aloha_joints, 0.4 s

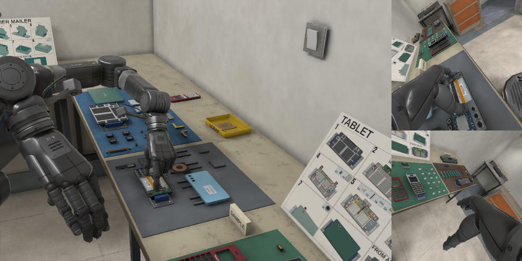R joints 111 66 -71 119 -105 110 -106, 431 -325 253, 0 0 -100, 88 -48 -1, 96, tips 15 -12 123, 21 106 124, 4 106 125, -13 107 122, -28 104 102. L joints 89 55 -89 108 101 -52 -10, 449 136 37, -15 -9 -98, -50 87 0, 49, tips 16 -4 124, 15 -91 125, 7 -45 63, -10 -43 56, -22 -42 51. Torso joints 232. Base. Camera 675 -837 647, -10 90 -42, 99 11 2
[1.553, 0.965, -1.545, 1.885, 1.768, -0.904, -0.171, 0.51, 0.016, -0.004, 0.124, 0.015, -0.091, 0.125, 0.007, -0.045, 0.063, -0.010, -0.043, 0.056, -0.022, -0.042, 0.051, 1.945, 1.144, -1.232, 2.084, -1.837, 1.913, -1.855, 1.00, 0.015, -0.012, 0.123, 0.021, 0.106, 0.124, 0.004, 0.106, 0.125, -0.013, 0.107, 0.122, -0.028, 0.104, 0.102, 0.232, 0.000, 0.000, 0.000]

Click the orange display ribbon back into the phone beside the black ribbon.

[1.552, 0.966, -1.544, 1.885, 1.770, -0.905, -0.172, 0.57, 0.016, 0.003, 0.125, 0.015, -0.096, 0.126, 0.007, -0.044, 0.070, -0.010, -0.040, 0.065, -0.021, -0.040, 0.059, 1.945, 1.144, -1.233, 2.084, -1.838, 1.913, -1.855, 1.00, 0.015, -0.012, 0.123, 0.021, 0.106, 0.124, 0.004, 0.106, 0.125, -0.013, 0.107, 0.122, -0.028, 0.104, 0.102, 0.232, 0.000, 0.000, 0.000]
